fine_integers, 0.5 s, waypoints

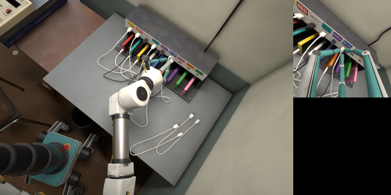R 600 -473 153, 85 -22 -47, -19 -97 11, 11, tips 0 -12 200, 10 6 200, -10 6 200. Base. Camera 180 -464 841, 32 3 -95, 33 -94 8
60043,-47321,15327,25348,-1626,14931,1063,0,-1226,19958,972,581,19953,-1011,559,19968,0,0,0

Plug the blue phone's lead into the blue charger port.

59909,-47081,14908,25337,-1627,14947,1270,0,-1264,19958,1067,652,19950,-1081,665,19947,14,3,-1
